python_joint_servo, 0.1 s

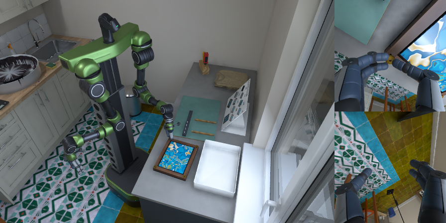R joints 100 -20 125 -20 -95 -100, 43 -496 76, 32 -13 -94, 95 0 32, 84, tips 0 -51 146, 12 50 147, -12 50 147. L joints -13 -22 122 17 -64 153, 369 122 57, -1 0 -100, 80 -61 0, 6, tips 0 12 129, 12 -12 131, -12 -11 132. Torso joints 679. Base. Camera 1147 -840 1443, -47 57 -67, 79 61 -3
right.servo_j([1.738, -0.344, 2.180, -0.352, -1.660, -1.741])
right.gripper.move(0.084)
right.move_thumb(0.000, -0.051, 0.146)
right.move_index(0.012, 0.050, 0.147)
right.move_middle(-0.012, 0.050, 0.147)
left.servo_j([-0.229, -0.379, 2.123, 0.303, -1.112, 2.677])
left.gripper.move(0.006)
left.move_thumb(0.000, 0.012, 0.129)
left.move_index(0.012, -0.012, 0.131)
left.move_middle(-0.012, -0.011, 0.132)
torso.move(0.679)
base.move(0.000, 0.000, 0.000)

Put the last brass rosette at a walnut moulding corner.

right.move_index(0.012, 0.051, 0.147)
left.servo_j([-0.231, -0.384, 2.072, 0.311, -1.059, 2.659])
left.gripper.move(0.000)
left.move_thumb(0.000, 0.009, 0.127)
left.move_index(0.012, -0.009, 0.130)
left.move_middle(-0.012, -0.008, 0.131)
